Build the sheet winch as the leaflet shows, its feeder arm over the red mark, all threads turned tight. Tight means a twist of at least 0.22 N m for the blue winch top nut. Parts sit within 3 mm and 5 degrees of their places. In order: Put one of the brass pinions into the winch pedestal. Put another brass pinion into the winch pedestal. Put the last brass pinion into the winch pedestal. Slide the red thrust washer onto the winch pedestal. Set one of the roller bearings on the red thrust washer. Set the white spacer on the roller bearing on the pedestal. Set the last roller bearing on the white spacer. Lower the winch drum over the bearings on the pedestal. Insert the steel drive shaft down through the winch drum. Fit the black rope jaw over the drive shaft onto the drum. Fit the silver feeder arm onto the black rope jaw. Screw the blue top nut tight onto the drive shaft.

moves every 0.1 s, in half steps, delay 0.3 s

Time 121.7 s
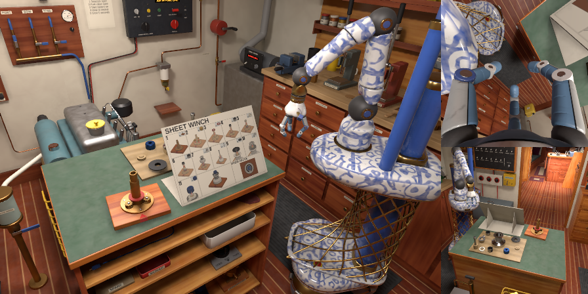C532 R582659543500600500414500551052t500466647i529517647m471517647e650543544

B546460514
B547459514
B549458515
B549458515
B548459514
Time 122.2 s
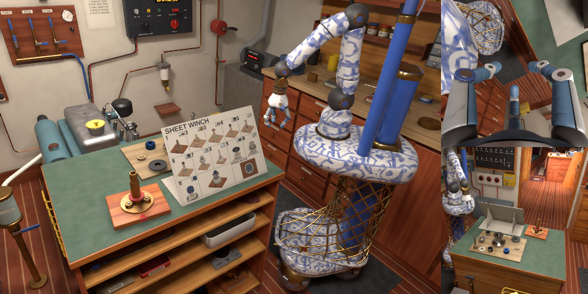C532 R568659562500600500412500548052t500466647i529517647m471517647e635543567

B547460513
B545462513
B542464513
B539467512
B535470510
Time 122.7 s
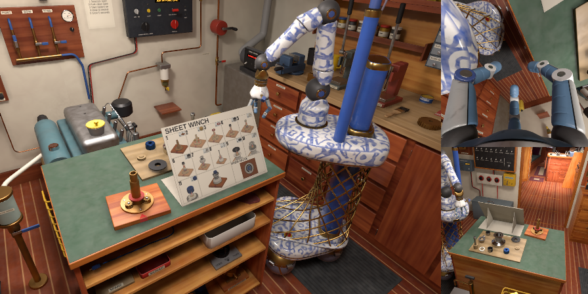C532 R550659585500600500410500543052t500466647i529517647m471517647e616543594

B531473509
B526477508
B522481507
B516486505
B510491503
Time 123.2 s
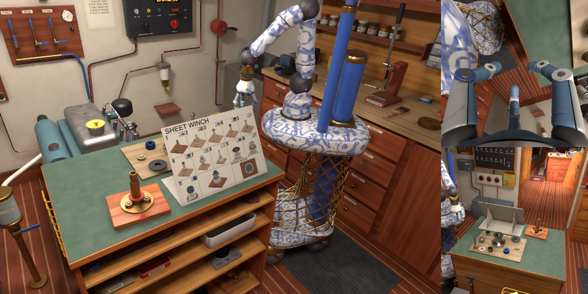C532 R534659604500600500408500539052t500466647i529517647m471517647e601543613

B505496501
hold
hold
hold
hold
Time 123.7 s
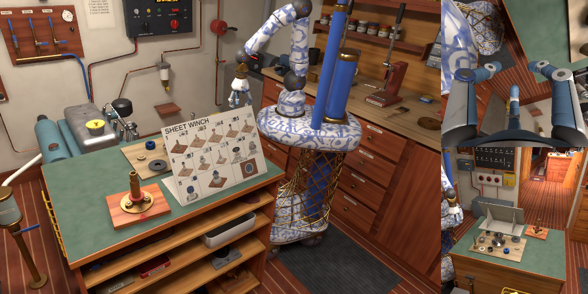C532 R529659609500600500407500538052t500466647i529517647m471517647e595543621

hold
R500502494
R494504484500502500500
R482508470
R473510457498504501500
R463512439498506501500
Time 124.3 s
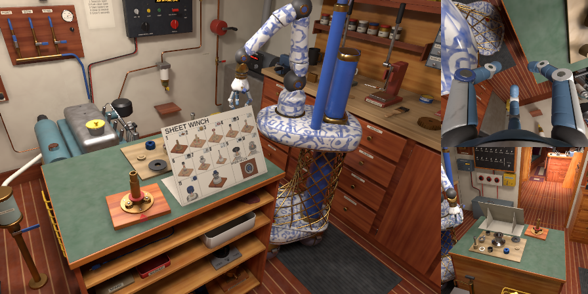C532 R529659608500600500408500538052t500466647i529517647m471517647e594543621

R454514426498508501500
R449518417500508500500
R448520413498508501500
R447522411498508501500
R445524413498508501500
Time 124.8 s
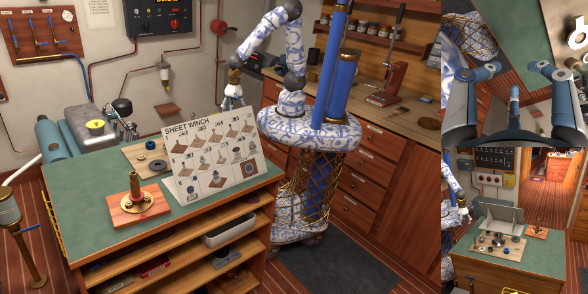C532 R519662592500600500410500543052t500466647i529517647m471517647e583545617

R446528414498508501500
R449530414498508501500
R456530425497506503500
R459532435497506503500
R469532450
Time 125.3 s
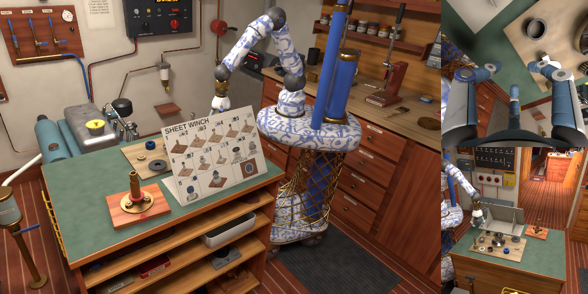C532 R504669569501600501413500549052t500466647i529517647m471517647e565552606

R480530465498504501500
R490524482
R495518494
R500510500
hold
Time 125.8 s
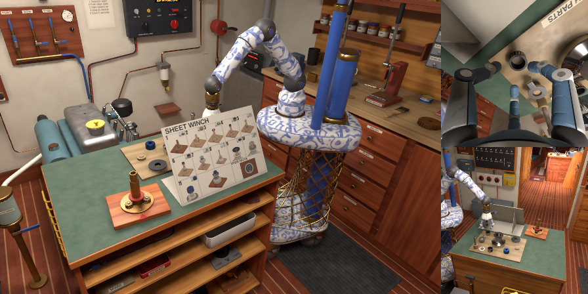C532 R495676554500600500415500553052t500466647i529517647m471517647e553562596

hold
hold
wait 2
R502500506
hold
R502500506
